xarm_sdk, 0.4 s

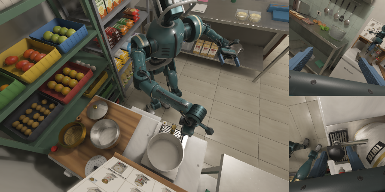R 611 -250 178, -2 0 -100, 63 -78 -2, 45. L 403 286 207, 86 -51 -7, -48 -84 25, 110. Base. Camera 716 -508 863, -49 21 -84, 48 88 -6
right.set_servo_cartesian([610.8, -249.8, 177.5, -179.0, 0.8, 39.1])
right.set_gripper_position(351)
left.set_servo_cartesian([403.5, 286.4, 207.3, 105.4, -74.8, 44.5])
left.set_gripper_position(850)
base.move(0.0, 0.0, 0.0)

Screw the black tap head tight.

right.set_servo_cartesian([610.6, -249.7, 177.5, -178.5, 0.4, 67.2])
left.set_servo_cartesian([403.4, 286.4, 207.4, 105.4, -74.8, 44.5])
base.move(0.0, -0.1, 0.0)
